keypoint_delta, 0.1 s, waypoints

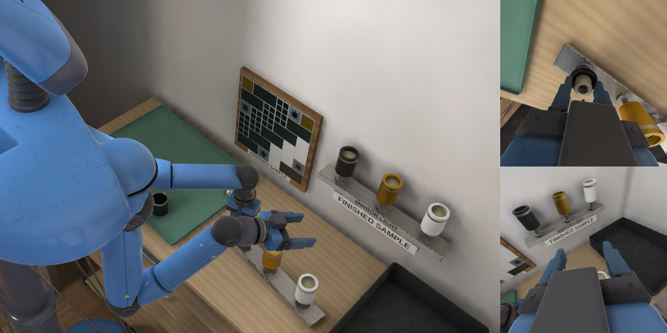R 232 1214 918, 90 32 30, 32 0 -95, 72. L 84 1479 1129, 0 100 0, 90 0 -43, 43. Base. Camera 1573, 5 73 68, 100 -8 0

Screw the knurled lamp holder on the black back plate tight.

R500499500500503500500503500 L500500500477499510522499489 B500501500
